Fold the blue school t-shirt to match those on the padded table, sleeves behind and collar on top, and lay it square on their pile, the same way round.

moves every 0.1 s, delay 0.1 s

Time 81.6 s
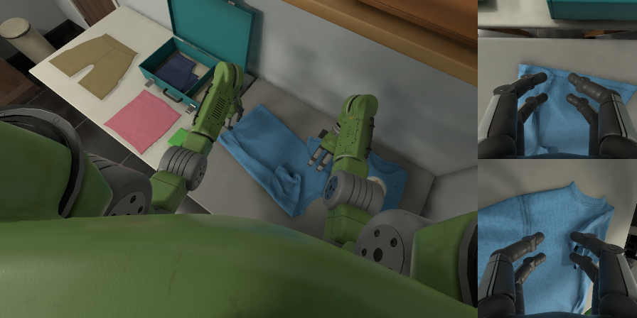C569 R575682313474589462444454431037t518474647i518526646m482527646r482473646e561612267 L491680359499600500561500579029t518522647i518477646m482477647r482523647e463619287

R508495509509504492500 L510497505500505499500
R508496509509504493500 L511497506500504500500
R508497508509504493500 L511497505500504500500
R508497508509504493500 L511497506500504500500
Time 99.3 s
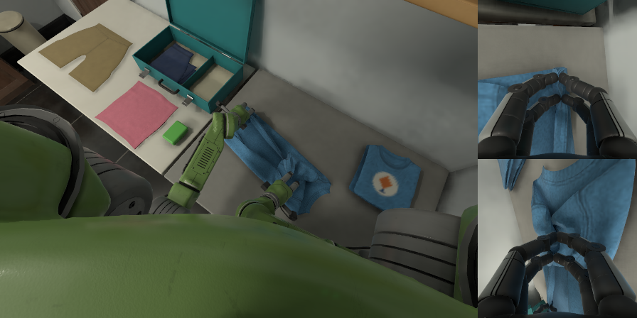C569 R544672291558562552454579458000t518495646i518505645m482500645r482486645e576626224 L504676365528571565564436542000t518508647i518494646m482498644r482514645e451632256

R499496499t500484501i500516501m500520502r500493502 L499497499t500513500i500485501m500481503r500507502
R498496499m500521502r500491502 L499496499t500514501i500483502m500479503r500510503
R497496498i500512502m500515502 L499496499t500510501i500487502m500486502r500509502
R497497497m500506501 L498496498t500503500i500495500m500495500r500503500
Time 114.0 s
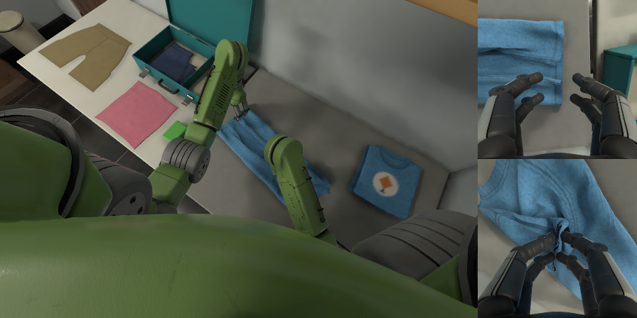C569 R541672302528595514404528499000t518494648i518509647m482505648r482489648e553630225 L493665361500600500434500575042t518529647i518471647m482471647r482529646e465616291

R495500493504497490500
R496500492504497490500
R496500493504496490500
R495501493505496491500
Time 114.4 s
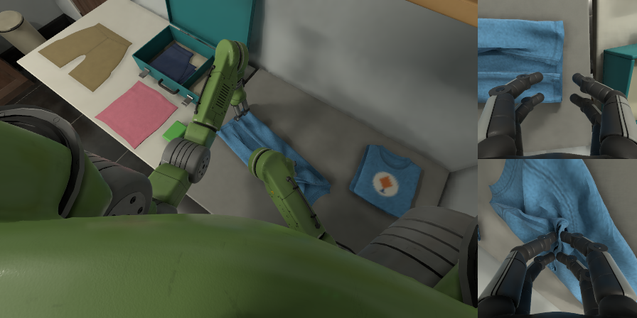C569 R540672300541589521409542497000t518494648i518509647m482504648r482489648e557630224 L493665361500600500434500575042t518529647i518471647m482471647r482529646e465616291

R495502493504496491500
R496502493504496491500
R497502493503497491500
R497503493503497492500
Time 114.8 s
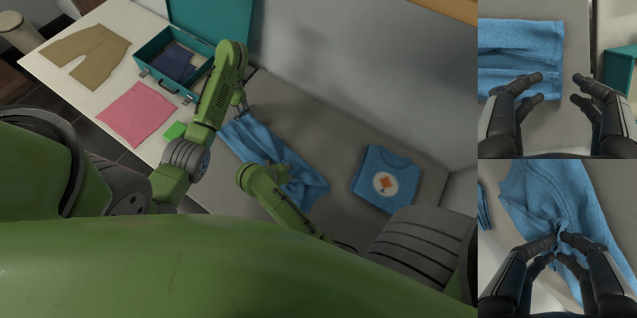C569 R538672298551581530416554495000t518494648i518509647m482504647r482489648e560630225 L493665361500600500434500575042t518529647i518471647m482471647r482529646e465616291

R496503494503497493500
R497502495503497493500
R497502496503498494500
R498502496502498495500
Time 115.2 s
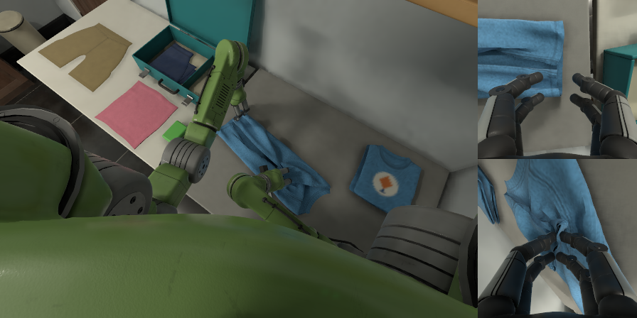C569 R537673296558573535423564494000t518494648i518509647m482504647r482489648e562629226 L493665361500600500434500575042t518529647i518471647m482471647r482529646e465616291

R499501497
R499500498
hold
hold
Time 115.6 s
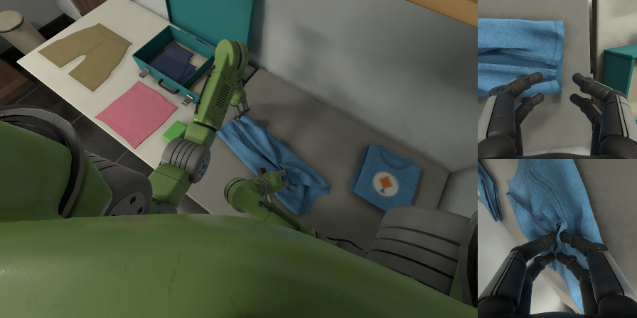C569 R537674295560571537425566494000t518494648i518509647m482504647r482489648e562629227 L493665361500600500434500575042t518529647i518471647m482471647r482529646e465616291

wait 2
R501498501500500501500 L502500498499500501500t500499500i500501500m500501500r500499500
R502497502499500502500 L505501498498500502500t500493500i500507500m500507500r500494500
R503496503498500503500 L507503497497500503500t500491500i500508500m500508500r500492500
R504495504498500503500 L508504497497500503500t500493498i500510498m500510498r500490498
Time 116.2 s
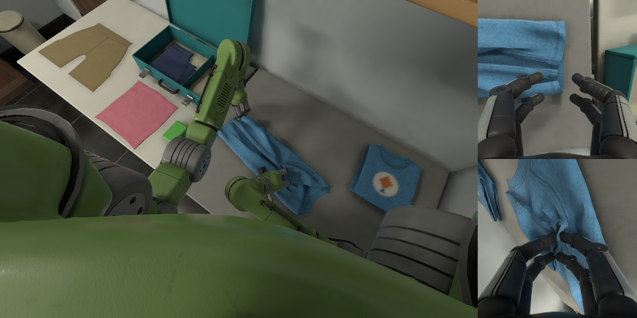C569 R537673296558573536424565493000t518494648i518509647m482504647r482489648e562629227 L494665361499600499434500575039t518527647i518472647m482473647r482528646e466615292

R503494505498500503500 L508506497497500504500t500498500i500501500m500501500r500499500
R503494506498500504500 L507507497496500504500t500497500i500504500m500504500r500496500
R504493506498500504500 L506508498496500504500t500492498i500511497m500511497r500490497
R504493506498500504500 L506508498496500504500t500499500i500501500m500501500r500499500
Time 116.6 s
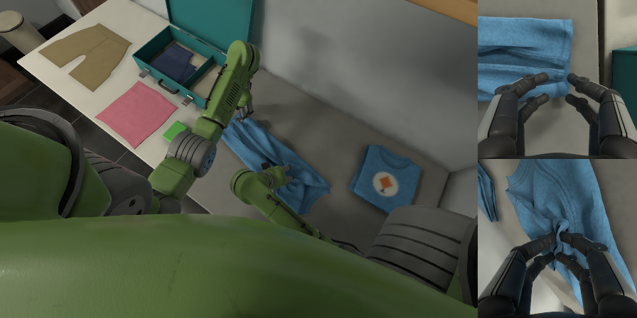C569 R539671298554577534421560491000t518494648i518509647m482504647r482489648e561629225 L497668360493600493433500575026t518521646i518479646m482479646r482521646e469614295

R503494506497500504500 L505510498496500505500t500498499i500504499m500503499r500497499
R504494506497500504500 L504511498496500505500t500491497i500512496m500512496r500488496
R503494505498500504500 L503511499497500504500t500500501i500501500m500501500r500499500
R503494504498500504500 L502510499497500503500t500495499i500508498m500508498r500492498
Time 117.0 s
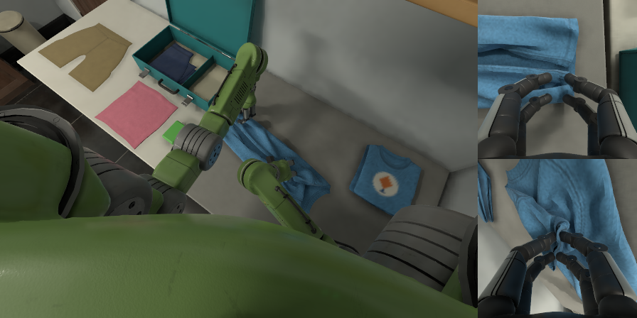C569 R540669301549581530417555489000t518494648i518509647m482504647r482489648e559629224 L500672359486598487433500575012t518515645i518487645m482486644r482514644e473612299

R503495504498500503500 L501509499498500503500t500506503i500491504m500491504r500508504
R502496503499500502500 L500508499498500502500i500493503m500493503
L500505499499500501500
R500499500500500501500 Lm500496501r500504501
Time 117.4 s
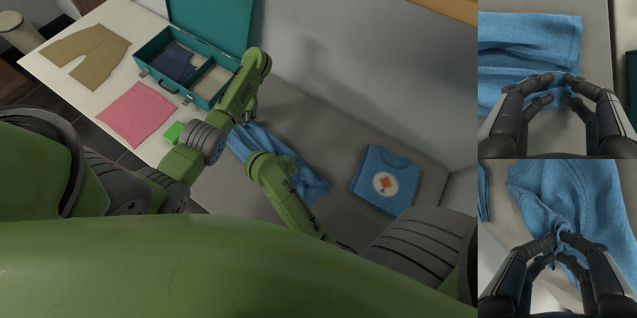C569 R542667303545585528414550487000t518494648i518509647m482504647r482489648e558629224 L500677359481597483433500575014t518516646i518486646m482486646r482514646e476612302

Lm500496501r500504501
Li500499500r500504501
R499499499 L499500499r500504501
Lm500497501r500504501
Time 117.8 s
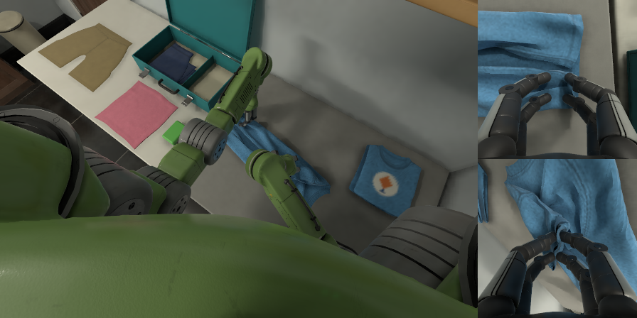C569 R542667303545585528414549487000t518494648i518509647m482504647r482489648e558629224 L500677359481597483433500575019t518517647i518482647m482483647r482516646e476612302

Lr500504501
Lr500504501
Lm500497500r500504501
R500499500
R501498501499499501500 L500500500
R503496503498499502500 L501500501
R504494504498500504500 L502500502
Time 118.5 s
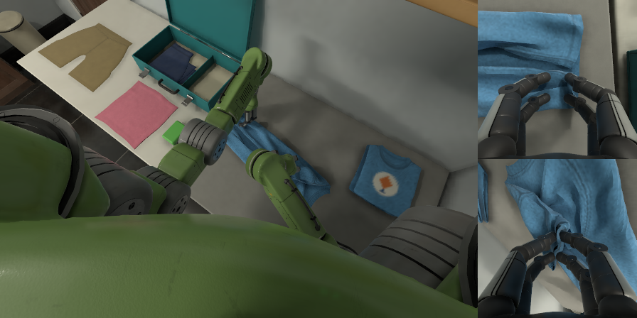C569 R542666303544585528414549487000t518494648i518509647m482504647r482489648e557629224 L500677359481597483433500575019t518517647i518482647m482481646r482518646e476612302

R505493505497500504500 L502500503
R506493506497499504500 L502500503m500499501
R506493506497499505500 L502500503501500499500
R506493506496500506500 L503500503m500500501r500502501
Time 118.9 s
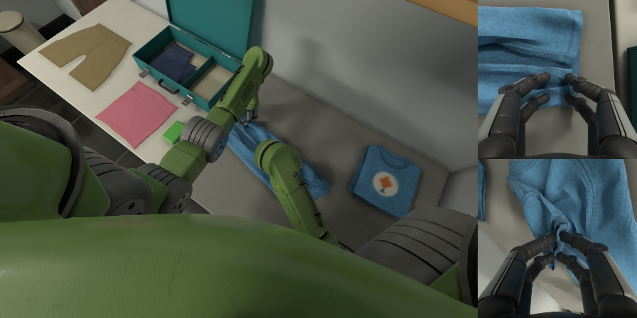C569 R544664305539589524411543484000t518494648i518509647m482504647r482489648e555628225 L501677360481597483433500575019t518517647i518482647m482481646r482519647e477612303

R507493507496500505500 L502500503501500499500
R508494508496499505500 L503500503502500498500m500501500
R508494508497499506500 L503500504502500498500r500499500
R509494508496500506500r500538475 L503500503502500498500
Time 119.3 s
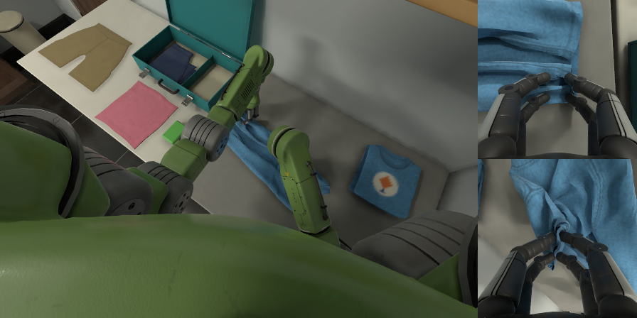C569 R547661309531593519408534481000t518494648i518509647m482504647r482489648e552627227 L503677362483597485434500575019t518517647i518482647m482481647r482520647e477612304

R509494509496499506500 L503500503502500498500
R509494509496499506500 L503501503503500497500r500498500
R510495509496499506500 L503500504503500497500
R510496509496500506500 L502500504503500497500
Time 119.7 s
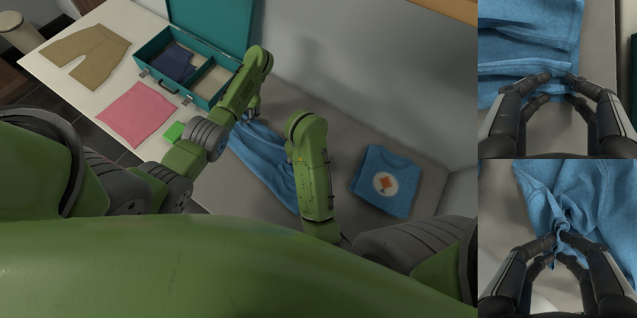C569 R551659312522597514405524478000t518494648i518509647m482504647r482489648e549625232 L504678364486598488434500575019t518517647i518482647m482481647r482519647e477613303

R510496509497500506500 L502500504503500496500
R510497509497499506500 L502501503503500496500
R509497509497499506500 L503500502504500496500
R509498508496499506500 L503500502504500496500
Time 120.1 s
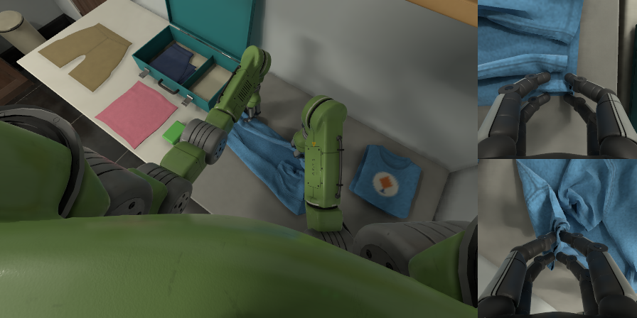C569 R555658317512599508404514476000t518494648i518509647m482504647r482489648e548623239 L506678366491599492434500575019t518517647i518482647m482481647r482518647e475615303

R509499507497499505500 L502500502503500496500
R508499507497500504500 L502500502503500497500
R508499506497500504500 L501500502503500497500
R507499506498500504500 L501500502503500497500
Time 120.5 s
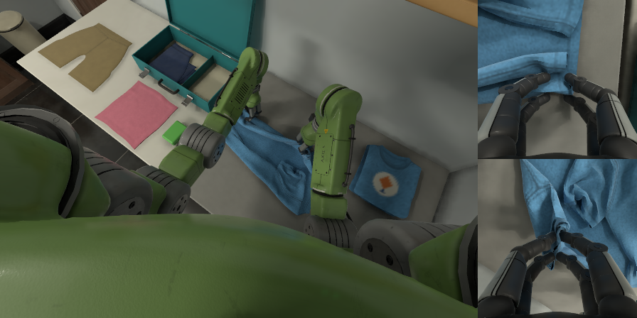C569 R559658320504600503403505475000t518494648i518509647m482504647r482489647e549621245 L507678367497600497434500575019t518517647i518482647m482481647r482518647e474617301

R505500504499500503500e503493508 L501501501502500497500
R503499502 L501500500502500498500
hold
R499500499500500500500
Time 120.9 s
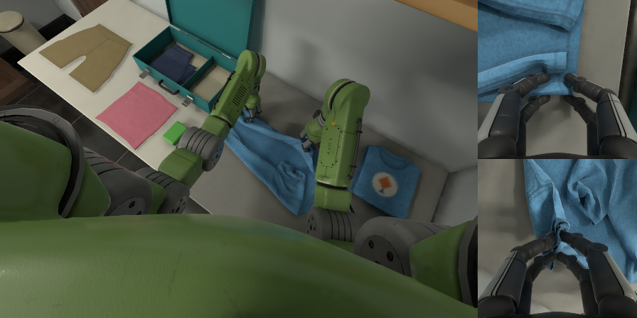C569 R561659322500600500403500475000t518494648i518509647m482504647r482489647e550619249 L508680368500600500434500575019t518517647i518482647m482481647r482518647e473619299

hold
hold
R500499499
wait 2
L500499500
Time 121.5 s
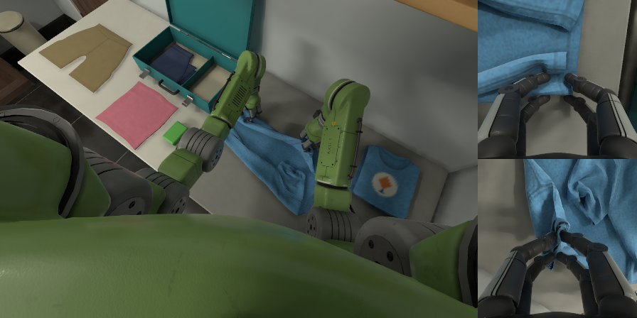C569 R561659322500600500403500475000t518494648i518509647m482504647r482489647e550619249 L508680368500600500434500575019t518518647i518482647m482481647r482518647e473619299

L500500502
L501500503
L502500503
R497500498501500499500 L502500503
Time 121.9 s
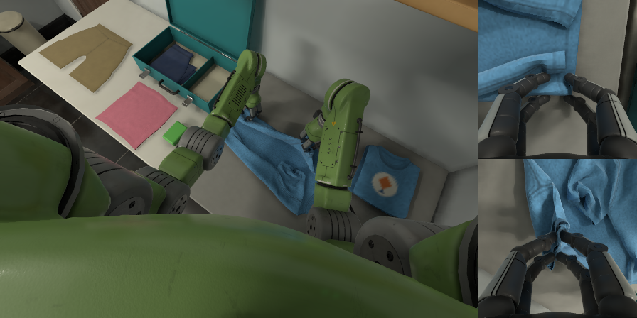C569 R561659322500600500403500475000t518494648i518509647m482504647r482489647e550619249 L508680370500600500434500575019t518517647i518482647m482481647r482518647e473619300

R495500495502500498500 L502500504
R493500494503500496500 L502499504
R493501493503501495500 L502500504t500501500
R492502493503501495500 L502500504
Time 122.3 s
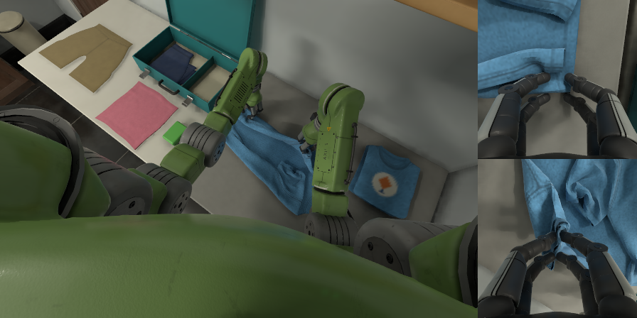C569 R559659321504600504403505475000t518494648i518509647m482504647r482489647e549620246 L509680371500600500434500575019t518517647i518482647m482481647r482518647e474618302

R492502493504501495500 L502499504r500500499
R491502492504501494500 L502499503
R491503491504501493500 L501500502
R491503491504501493500
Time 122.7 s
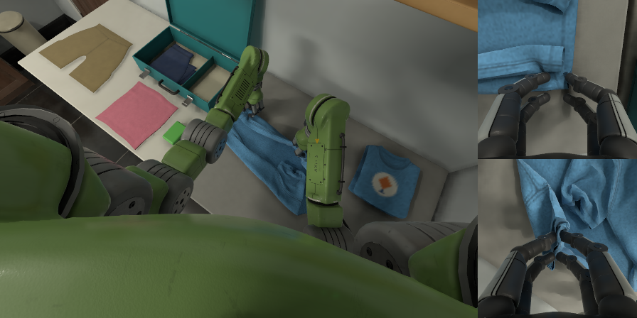C569 R556660318513599509404515478000t518494648i518509647m482504647r482489647e548623240 L510680373500600500434500575020t518518647i518482647m482481647r482518646e475616304

R491504492505501494500 L500499500
R491505492505501493500
R491505492505501493500
R491505492505501493500
